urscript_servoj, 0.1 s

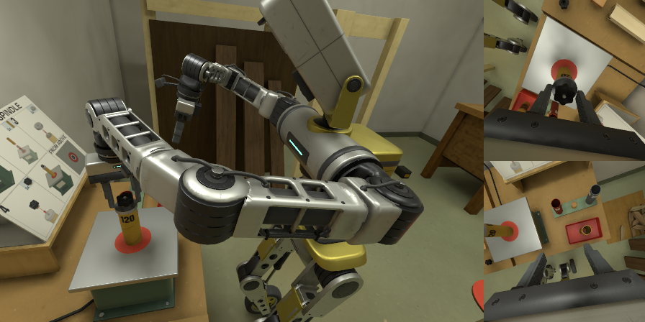R joints 106 63 -82 123 -86 97 64, 396 -242 360, 28 -1 -96, -6 -100 0, 72. L joints 98 4 -89 61 -83 95 163, 516 -9 302, 1 0 -100, 96 26 1, 46. Torso joints 425. Base. Camera 375 458 695, -23 -82 -52, -97 21 10
servoj([1.8475, 1.0984, -1.4274, 2.1513, -1.5039, 1.6986, 1.1168]) # right
rq_move(88) # right
servoj([1.7191, 0.0694, -1.5610, 1.0721, -1.4548, 1.6565, 2.8456]) # left
rq_move(149) # left
set_torso([0.425])
set_base([0.000, 0.000, 0.0000])

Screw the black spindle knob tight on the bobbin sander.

servoj([1.7198, 0.0692, -1.5621, 1.0716, -1.4535, 1.6560, 2.8843]) # left
